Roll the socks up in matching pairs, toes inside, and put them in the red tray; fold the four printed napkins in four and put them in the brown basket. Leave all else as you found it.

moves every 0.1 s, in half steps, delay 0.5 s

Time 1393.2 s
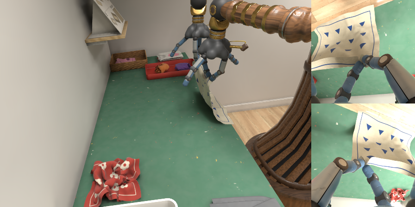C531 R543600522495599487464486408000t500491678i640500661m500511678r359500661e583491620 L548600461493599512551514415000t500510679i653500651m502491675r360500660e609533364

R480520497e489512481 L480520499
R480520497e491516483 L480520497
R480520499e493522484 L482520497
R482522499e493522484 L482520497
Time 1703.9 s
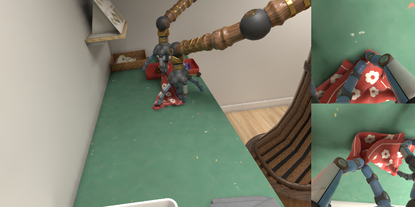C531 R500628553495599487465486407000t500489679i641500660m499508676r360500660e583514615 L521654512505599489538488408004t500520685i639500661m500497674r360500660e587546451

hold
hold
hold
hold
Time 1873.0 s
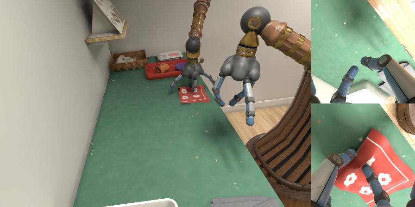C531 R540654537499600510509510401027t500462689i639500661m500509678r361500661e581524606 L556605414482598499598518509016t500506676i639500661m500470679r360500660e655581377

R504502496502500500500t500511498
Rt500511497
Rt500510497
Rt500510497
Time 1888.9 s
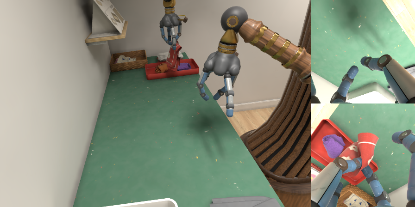C531 R511593590500600500400500491000t500488680i593500679m500508676r407500679e585493658 L541605432482598499598518509016t500506676i639500661m500470679r360500660e639581396

B526463500
L506498494500500500500 B521470500
B514479500
B507490500
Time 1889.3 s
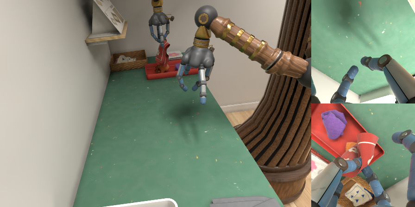C531 R494593612500600500400500491000t500488680i593500679m500508676r407500679e568493680 L523605454482598498598518509016t500506676i639500661m500470679r360500660e622582417

L504500496
hold
hold
hold
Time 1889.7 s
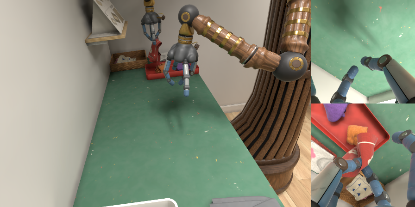C531 R483594625500600499400500491000t500488680i593500679m500508676r407500679e558493693 L513605467483598498598518509016t500506676i639500661m500470679r360500660e612582430

hold
hold
R502498500
hold
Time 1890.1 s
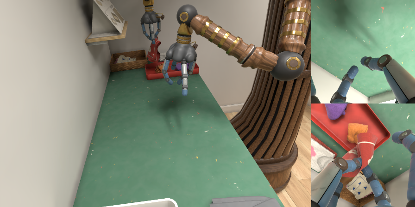C531 R484593625500600500400500491000t500488680i593500679m500508676r407500679e557493693 L513605467482598498598518509016t500506676i639500661m500470679r360500660e611581430

hold
hold
hold
hold
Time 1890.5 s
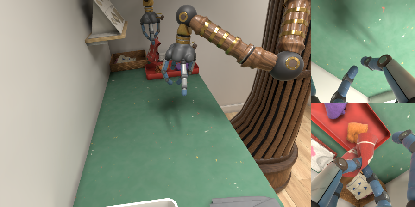C531 R483593626500600500400500491000t500488680i593500679m500508676r407500679e557493693 L512605468482598498598518509016t500506676i639500661m500470679r360500660e611581430

L502498500
hold
Re496506496 Le490504497
Re498510498 Le486510495
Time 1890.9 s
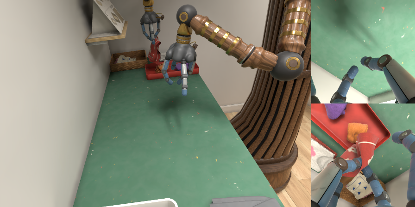C531 R483593625500600500400500491000t500488680i593500679m500508676r407500679e557493693 L513605467482598498598518509016t500506676i639500661m500470679r360500660e611581430

R502496500e498512498 L502498500e484512493
Re498512498 Le482514493
Re498514498 Le479514489
Re498516498 Le478510477
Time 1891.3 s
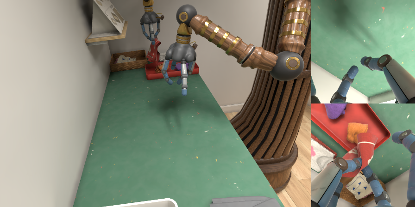C531 R483593625500600500400500491000t500488680i593500679m500508676r407500679e557493693 L513605467482598498598518509016t500506676i639500661m500470679r360500660e610582430

R504496498e498518498 Le476502466
Re498520498 Le473498460
Re498520496 L502498498e473496460
Re498520496 Le473496462
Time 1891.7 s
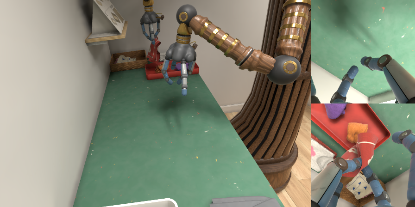C531 R483593625500600500400500491000t500488680i593500679m500508676r407500679e558496694 L513605467482598498598518509016t500506676i639500661m500470679r360500660e608585429

Re498522496 Le474496466
Re498522496 Le474496468
Re498522496 Le476498469
Re498522496 Le476498473
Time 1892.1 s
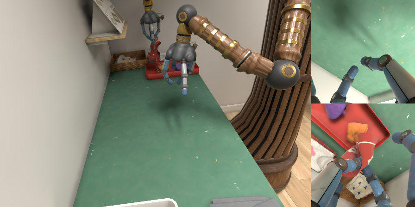C531 R483593625500600500400500491000t500488680i593500679m500508676r407500679e559499694 L513605467482598498598518509016t500506676i639500661m500470679r360500660e603586421

Re498520496 Le476498475
Re498520494 Le476500477
Re498524494 Le477504481
R502500500e498522494 Le481502485
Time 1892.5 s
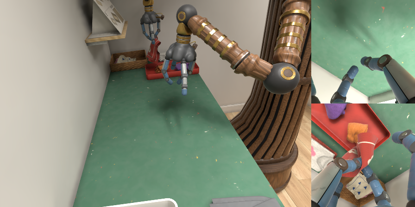C531 R483593625500600500400500491000t500488680i593500679m500508676r407500679e560503694 L513605467482598498598518509016t500506676i639500661m500470679r360500660e598585413

Re496518494 Le485500487
Re496514494 Le487500489
Re496512494 L502502500e490502493
Re496510494 Le492502495
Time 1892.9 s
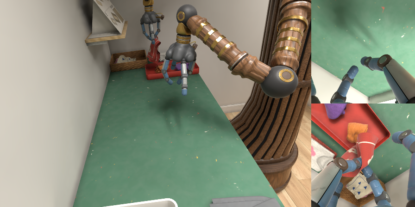C531 R483593625500600500400500491000t500488680i593500679m500508676r407500679e560507694 L513605467482598498598518509016t500506676i639500661m500470679r360500660e593586408

R502500500
hold
hold
hold
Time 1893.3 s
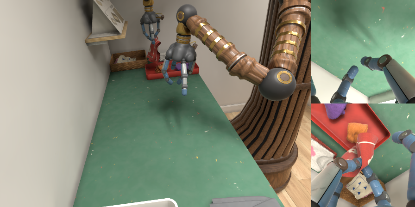C531 R483593625500600500400500491000t500488680i593500679m500508676r407500679e561510694 L513605467482598498598518509016t500506676i639500661m500470679r360500660e591586405

hold
hold
hold
hold
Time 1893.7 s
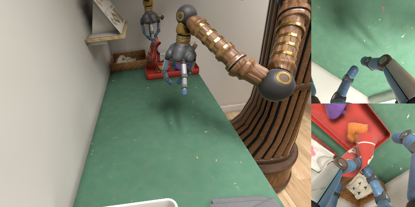C531 R483593625500600500400500491000t500488680i593500679m500508676r407500679e561510694 L513605467482598498598518509016t500506676i639500661m500470679r360500660e590586405

hold
R501498518
R500500538
R501500548
R501500548
R501500544
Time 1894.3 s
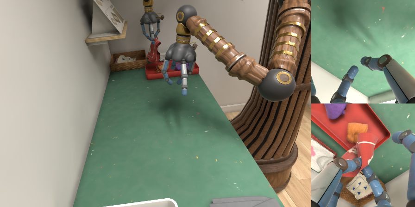C531 R483593625500600500400500491000t500488680i593500679m500508676r407500679e561510694 L513605467482598498598518509016t500506676i639500661m500470679r360500660e590586405

R501500544e513502509
R501500544e515496509
R501500544
R499502548502500500500
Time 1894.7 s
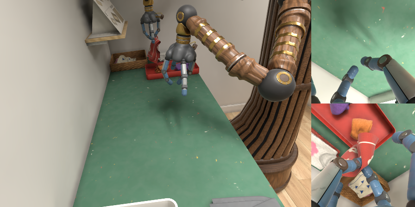C531 R483593635500600500400500491000t500488680i593500679m500508676r407500679e566512698 L513605467482598498598518509016t500506676i639500661m500470679r360500660e591586405

R499502548
R499502550
R497502550e513506509
R497504548e510504507
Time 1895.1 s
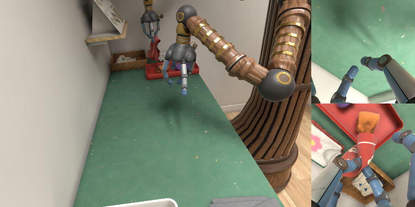C531 R482594645500600500400500491000t500488680i593500679m500508676r407500679e570512701 L513605467482598498598518509016t500506676i639500661m500470679r360500660e590586405

R499504548e510506507
R499504550e510508507
R497502550e510510507
R497508550500500504500e510508507
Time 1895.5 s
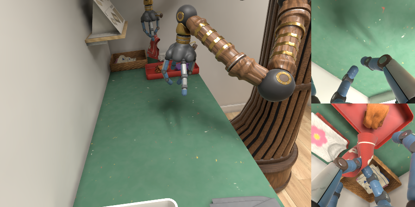C531 R482595656500600500400500491000t500488680i593500679m500508676r407500679e574513704 L513605467482598498598518509016t500506676i639500661m500470679r360500660e590586405

R495514548500500506500
R495516548501500508500
R495516548501500508500
R493516549500500506500
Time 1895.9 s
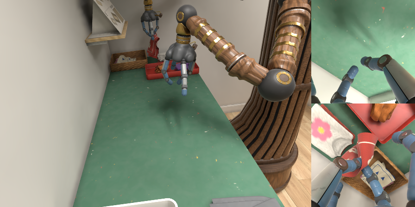C531 R481596667500600500400500491000t500488680i593500679m500508676r407500679e577515706 L513605467482598498598518509016t500506676i639500661m500470679r360500660e590586405

R493518545500500506500
R488530527501500508500e504522504
R484542505501500510500e496528500
R482546493501500510500e494532498
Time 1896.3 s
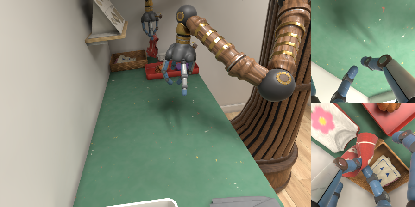C531 R479600678496600500401496491000t500488680i593500679m500508676r407500679e582518709 L513605467482598498598518509016t500506676i639500661m500470679r360500660e590586405

R480546493501500510500e492530497
R474532496501500508500
R470516496500500506500
R468508494
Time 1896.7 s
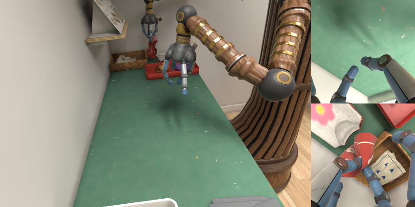C531 R476607685491600499401490491000t500488680i593500679m500508676r407500679e584523710 L513605468482598498598518509016t500506676i639500661m500470679r360500660e590586405

R467510492498500504500
R468510494500500506500
R468510496500500506500
R468508494e473508482
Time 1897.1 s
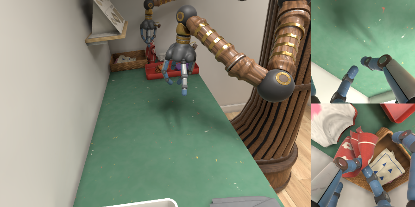C531 R470615684485599499402485491000t500488680i593500679m500508676r407500679e581528709 L512605468482598498598518509016t500506676i639500661m500470679r360500660e590586405

R468510494500500504500
R466510494500500506500
R468510494
R468508494500500506500
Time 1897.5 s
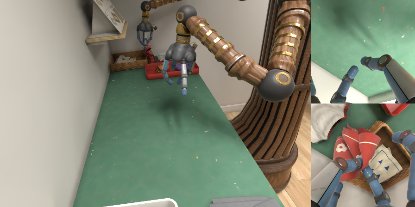C531 R462618683483598499402483491000t500488680i593500679m500508676r407500679e575532706 L513605468482598498598518509016t500506676i639500661m500470679r360500660e590586405

R468508496500500506500
R468508496500500506500 L504498498
R468508494500502506500e471508478
R468508494500502506500
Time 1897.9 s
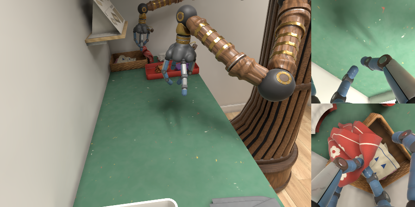C531 R454620682480598498402480491000t500488680i593500679m500508676r407500679e570534702 L513605467482598498598518509016t500506676i639500661m500470679r360500660e590586405

R466506496500500506500
R468508494500500506500
R468510494500500506500
R468508494500500506500
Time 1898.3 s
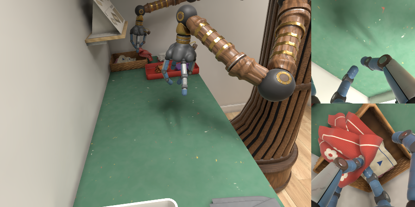C531 R446623682477597498403477491000t500488680i593500679m500508676r407500679e565537699 L513605467482598498598518509016t500506676i639500661m500470679r360500660e591586405

R470506496500500506500
R484504497
hold
R502496500
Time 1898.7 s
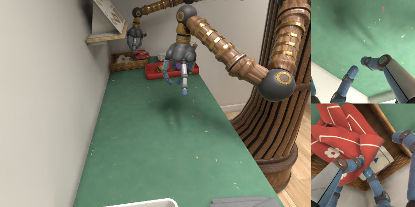C531 R438625681473596498404473491000t500488680i593500679m500508676r407500679e560540694 L513605467482598498598518509016t500506676i639500661m500470679r360500660e590586405

hold
hold
hold
hold
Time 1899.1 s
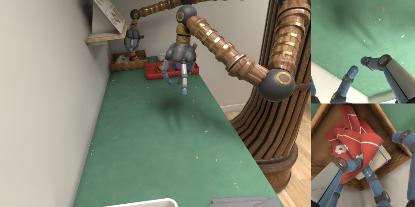C531 R433627681471596498405471491000t500488680i593500679m500508676r407500679e557542692 L513605467482598498598518509016t500506676i639500661m500470679r360500660e591586405

hold
hold
hold
hold
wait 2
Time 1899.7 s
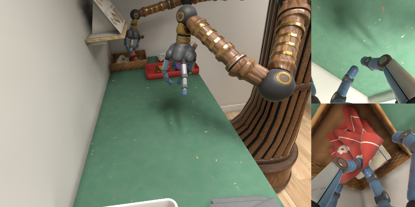C531 R433627681471596498405471491000t500488680i593500679m500508676r407500679e557542692 L513605467482598498598518509016t500506676i639500661m500470679r360500660e591586405

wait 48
R502498498
R492504497
R482510495500500502500e476508475
R478514495e474508472
R478514495500500504500
R478514495
R478512495500500504500
R478512495
R478514495500500504500
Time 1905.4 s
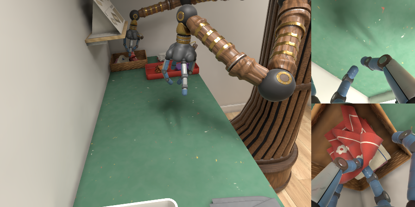C531 R430629680470596498405470491000t500488680i593500679m500508676r407500679e554543688 L513605467482598498598518509016t500506676i639500661m500470679r360500660e590586405

R480512497500500504500
R484510497500500504500
R486510497500500504500
R486510497500500504500
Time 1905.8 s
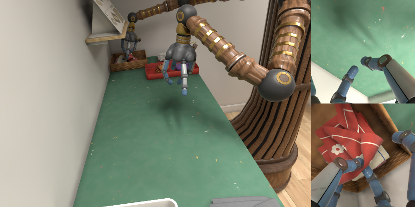C531 R425632680469595497405469491000t500488680i593500679m500508676r407500679e549546683 L513605467482598498598518509016t500506676i639500661m500470679r360500660e590586405

R486510497500500504500
R486510497500500504500
R484510495500500506500
R484510497
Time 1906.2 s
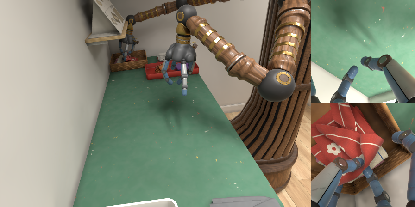C531 R420636679467594497406467491000t500488680i593500679m500508676r407500679e546549679 L513605467482598498598518509016t500506676i639500661m500470679r360500660e590586405

R486510497500502504500
R486508497
R486508499500500504500
R488508497
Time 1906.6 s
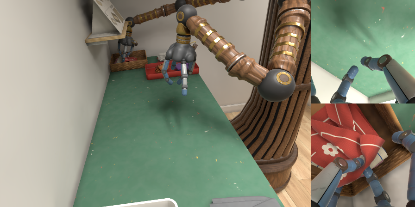C531 R416639679464593496407464491000t500488680i593500679m500508676r407500679e543552675 L513605467482598498598518509016t500506676i639500661m500470679r360500660e590586405

R496504498
R502500496
hold
hold
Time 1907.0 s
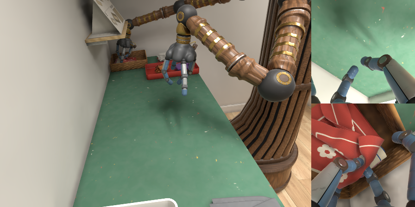C531 R411641679462593496408462492000t500488680i593500679m500508676r407500679e540554669 L513605467482598498598518509016t500506676i639500661m500470679r360500660e590586405

hold
hold
R506496498
hold
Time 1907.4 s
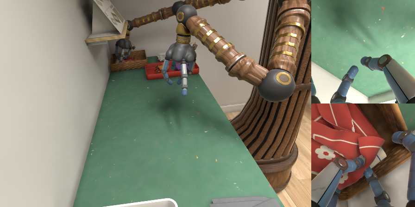C531 R410643678461592496408461491000t500488680i593500679m500508676r407500679e539555667 L513605467482598498598518509016t500506676i639500661m500470679r360500660e590586405

hold
hold
hold
hold
hold
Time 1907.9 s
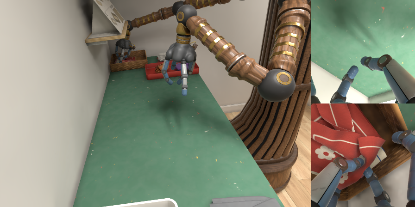C531 R410643678461592496408461491000t500488680i593500679m500508676r407500679e539555667 L513605467482598498598518509016t500506676i639500661m500470679r360500660e590586405

hold
R498496498500500502500
R492498497
R490500497500500502500
R492498497
R496496496500500502500
R502496498
hold
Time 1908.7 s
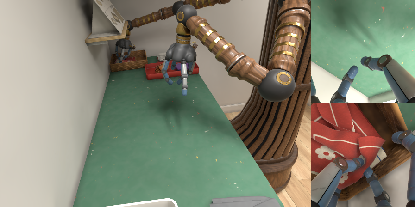C531 R409642678461592496409461491000t500488680i593500679m500508676r407500679e538555665 L513605467482598498598518509016t500506676i639500661m500470679r360500660e590586405

hold
Rt500499499m500507501
hold
Rm500507501
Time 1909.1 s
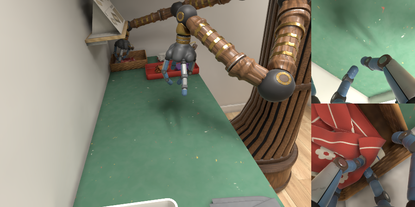C531 R407643678460592496409460491000t500488680i592500679m500508676r407500679e536555661 L513605467482598498598518509016t500506676i639500661m500470679r360500660e590586405

Rm500507500
Rm500507500
Rm500507500
Rm500508500
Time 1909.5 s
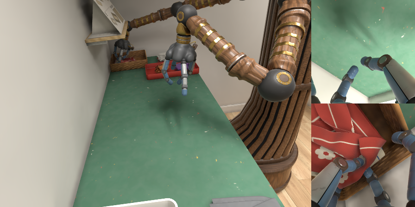C531 R407643678460592496409460491002t500488679i592500679m500510676r407500679e536555661 L513605467482598498598518509016t500506676i639500661m500470679r360500660e590586405

Rm500509501
Rm500511502
Rm500510502
Rm500507502
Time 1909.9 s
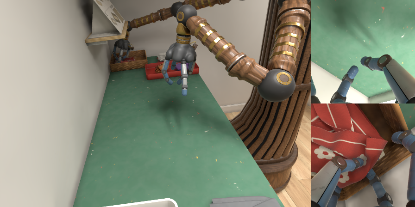C531 R407643678460592496409460491012t500487679i592500679m500519676r407500679e536555661 L513605467482598498598518509016t500506676i639500661m500470679r360500660e590586405

hold
hold
hold
hold
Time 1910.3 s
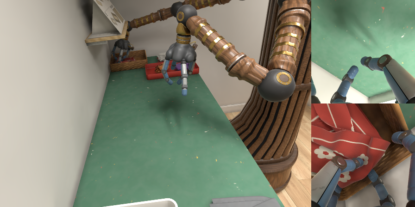C531 R407643678460592496409460491023t500487679i592500679m500530678r407500679e536555661 L513605467482598498598518509016t500506676i639500661m500470679r360500660e590586405

R508496497
hold
hold
hold
hold
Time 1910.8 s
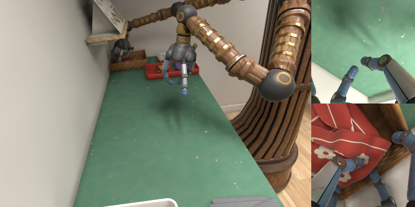C531 R407643678460592496409460491028t500487679i592500679m500535679r407500679e536555661 L513605467482598498598518509016t500506676i639500661m500470679r360500660e590586405

hold
Re495512482
hold
Re495518478
hold
Re495518478
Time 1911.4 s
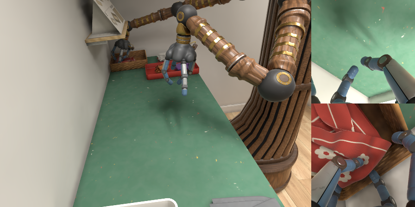C531 R407643678460592496409460491028t500487679i592500679m500535679r407500679e536555662 L513605467482598498598518509016t500506676i639500661m500470679r360500660e590586405

hold
Re492512476
hold
Re494514474
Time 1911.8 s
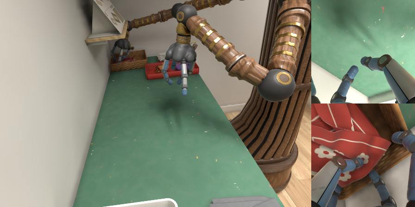C531 R407643678460592496409460491028t500487679i592500679m500535679r407500679e537558661 L513605467482598498598518509016t500506676i639500661m500470679r360500660e591586405

hold
Re492510476
hold
Re490504475
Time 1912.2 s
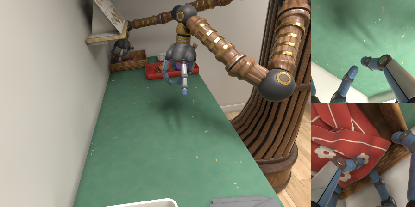C531 R407643678460592496409460491028t500487679i592500679m500535679r407500679e537562660 L513605467482598498598518509016t500506676i639500661m500470679r360500660e591586405

hold
Re490502477
Re490504475
hold
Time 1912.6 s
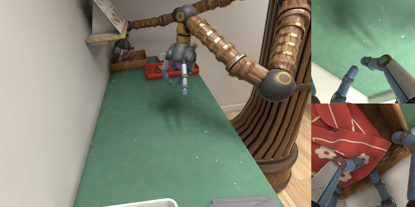C531 R407643678460591496409460491028t500487679i592500679m500535679r407500679e537565658 L513605467482598498598518509016t500506676i639500661m500470679r360500660e590586405

R504498498e488496477
R500496498e482484473
R496498496e480466475
R494494498e474452474
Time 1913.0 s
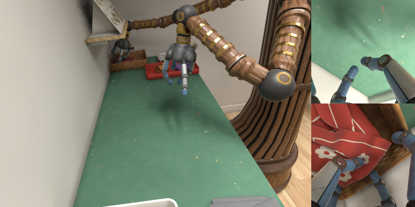C531 R407643678460591496409459491028t500487679i592500679m500535679r407500679e537568655 L513605467482598498598518509016t500506676i639500661m500470679r360500660e591586405

R496496496e472444468
R498496494e467432462
R502492498e474442468
R506482500i502500499e500490494
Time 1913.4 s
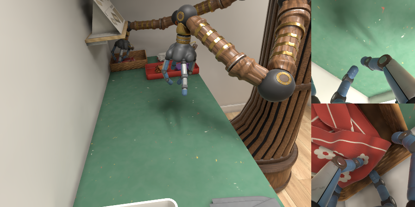C531 R406643678460591496409459491028t500487679i592500679m500535679r407500679e535566652 L513605467482598498598518509016t500506676i639500661m500470679r360500660e590586405

R512482495i501500500e522538523
R516480501e528548528
R518480501e521536519
R514476499i499500500
